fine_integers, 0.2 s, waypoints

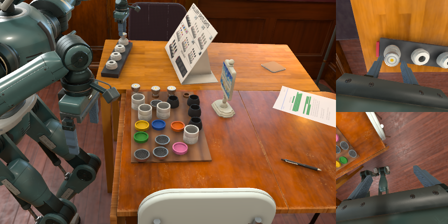R 400 -330 319, 1 0 -100, 0 -100 0, 110. L 129 792 100, 0 2 -100, 0 -100 -2, 48. Base. Camera 693 -911 838, -13 80 -58, 98 20 5
39956,-33046,31907,31415,-3,158,11000,12900,79234,9980,-31256,49,12,4814,0,0,0

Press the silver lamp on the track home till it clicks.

39896,-33070,31911,31419,-7,0,11000,13012,79144,10880,-31255,52,43,2314,-39,1,3
